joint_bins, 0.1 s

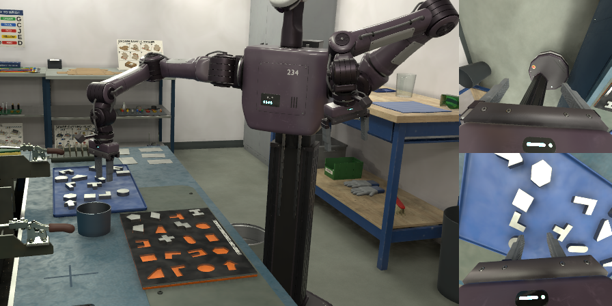R joints 99 103 -112 98 -77 -4 -75, 300 -556 65, 0 0 -100, -33 -94 0, 47. L joints 165 46 -142 141 -73 50 -154, 267 234 282, -25 8 -96, 64 -73 -23, 110. Torso joints 680. Base. Camera 1763 435 621, -91 -34 -26, -36 93 4

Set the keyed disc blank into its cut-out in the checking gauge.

126 130 130 115 128 132 127 108 128 128 128 128 128 128 128 255 128 128 128 128
